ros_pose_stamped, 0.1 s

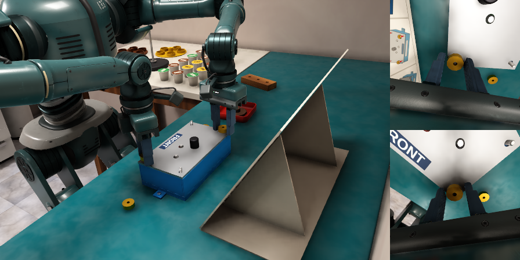R 349 -97 80, -2 0 -100, 84 -54 -1, 34. L 448 96 81, 0 0 -100, -99 15 0, 34. Base. Camera 806 -548 487, -50 72 -49, 84 54 -7
right_pose: {position: {x: 0.3494, y: -0.0972, z: 0.0804}, orientation: {x: -0.877, y: -0.481, z: 0.008, w: 0.004}}
right_gripper: {position: 0.0339}
left_pose: {position: {x: 0.4480, y: 0.0959, z: 0.0814}, orientation: {x: 0.650, y: -0.760, z: -0.001, w: 0.001}}
left_gripper: {position: 0.0336}
base: {forward: 0.0000, left: 0.0000, turn_left: 0.000}

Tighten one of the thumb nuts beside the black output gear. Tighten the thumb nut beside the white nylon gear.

right_pose: {position: {x: 0.3493, y: -0.0972, z: 0.0814}, orientation: {x: -0.734, y: -0.679, z: 0.003, w: 0.005}}
left_pose: {position: {x: 0.4480, y: 0.0959, z: 0.0814}, orientation: {x: 0.815, y: -0.580, z: -0.001, w: 0.002}}
base: {forward: -0.0001, left: 0.0001, turn_left: 0.000}
